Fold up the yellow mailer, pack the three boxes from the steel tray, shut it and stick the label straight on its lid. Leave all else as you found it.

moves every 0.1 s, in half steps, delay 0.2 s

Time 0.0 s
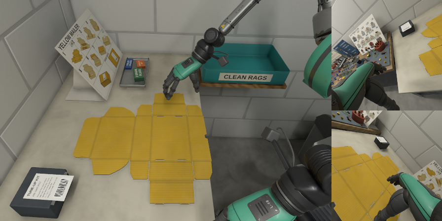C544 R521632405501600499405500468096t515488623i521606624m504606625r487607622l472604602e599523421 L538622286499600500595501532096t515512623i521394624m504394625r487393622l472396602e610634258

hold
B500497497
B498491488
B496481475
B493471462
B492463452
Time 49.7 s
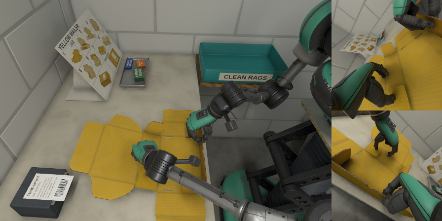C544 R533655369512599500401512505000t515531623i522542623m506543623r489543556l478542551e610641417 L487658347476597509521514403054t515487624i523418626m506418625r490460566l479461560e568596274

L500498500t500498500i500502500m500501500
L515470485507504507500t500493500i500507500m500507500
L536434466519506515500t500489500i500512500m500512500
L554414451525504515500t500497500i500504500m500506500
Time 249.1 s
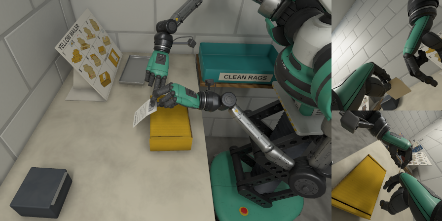C544 R497631410479598500496499400030t515525624i524569626m506569626r490540566l479539560e562557490 L499620383414552496552586502000t515457624i523446625m506446625r490458556l478459551e611651331

L568516574e492500514
L546536550498498502500e501502506
L523544526
L510540508
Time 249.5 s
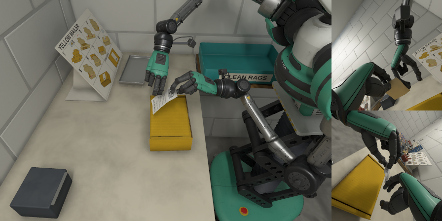C544 R497631411479598500496499400030t515525624i524569626m506569626r490540566l479539560e562557490 L514621398414550494550586504000t515457624i523446625m506446625r490458556l478459551e610651334

L502526502
L502522500m500505497l500499500
L506524501
L513528502
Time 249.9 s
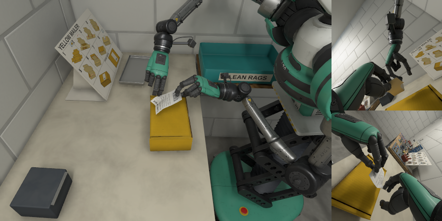C544 R497631410479598500496499400030t515525624i524569626m506569626r490540566l479539560e562557490 L516628400414550493550587504000t515457624i523446625m506446625r490458556l478459551e611651333

L516532501
L518532500
L518530500
L515528501
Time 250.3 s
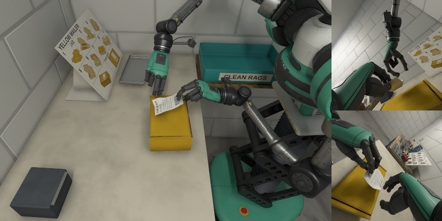C544 R497631410479598500496499400030t515525624i524569626m506569626r490540566l479539560e562557490 L518634400414550493550587504000t515458624i523446625m506446624r490457556l478458551e614651331

L512526500
L512524500
L510518500
hold
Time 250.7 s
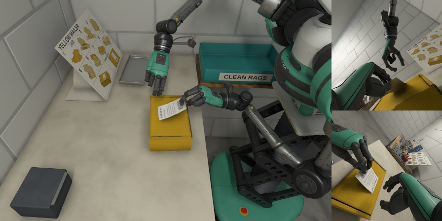C544 R497631410479598500496499400030t515525624i524569626m506569626r490540566l479539560e562557490 L521640400414550493550587504000t515458624i523447625m506446624r490457556l478458551e616650329

hold
hold
R500506490 L489486504500502500500
R502514479 L479474508500504500500
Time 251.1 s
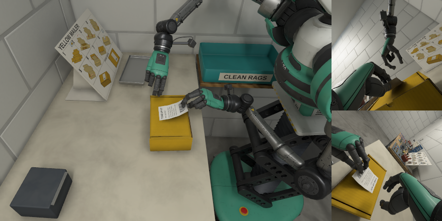C544 R497631410479598500496499400030t515525624i524569626m506569626r490540566l479539560e562557490 L522641400414550493550587504000t515458624i523447625m506446624r490457556l478458551e616650329

R502518471 L473474509500506500500
R501516471 L475486509500506500500
R501516471 L489502506
R503516473 L501514504500502500500
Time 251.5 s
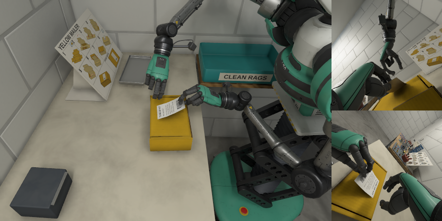C544 R497634406479598500496499400030t515525624i524569626m506569626r490540566l479539560e560558486 L518638402414550496550587502000t515458624i523447625m506446624r490457556l478458551e613651330

R504514477 L511520502
R502510481 L510518500
R500506490 L508512500
R499502496
